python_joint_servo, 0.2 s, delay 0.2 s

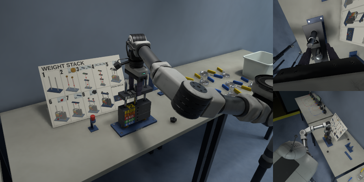R joints -54 106 79 94 74 99 -104, 755 45 198, 0 0 -100, 88 -47 0, 50. Torso joints 621. Base. Camera 396 773 652, 38 -79 -49, -89 -45 4
arm.servo_j([-0.944, 1.843, 1.384, 1.639, 1.284, 1.732, -1.824])
arm.gripper.move(0.050)
torso.move(0.621)
base.move(0.000, 0.000, 0.000)

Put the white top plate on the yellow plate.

arm.servo_j([-0.957, 1.795, 1.435, 1.688, 1.331, 1.675, -1.839])
arm.gripper.move(0.040)
